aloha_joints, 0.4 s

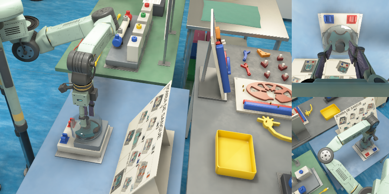R joints 22 110 79 107 68 95 87, 307 -446 138, 0 0 -100, 63 78 0, 49. Torso joints 616. Base. Camera 41 -1254 975, 41 63 -66, 86 -50 6
[0.391, 1.913, 1.371, 1.868, 1.184, 1.652, 1.514, 0.41, 0.616, 0.000, 0.000, 0.000]

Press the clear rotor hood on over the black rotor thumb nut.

[0.393, 1.923, 1.360, 1.857, 1.171, 1.665, 1.518, 0.42, 0.616, 0.000, 0.000, 0.000]
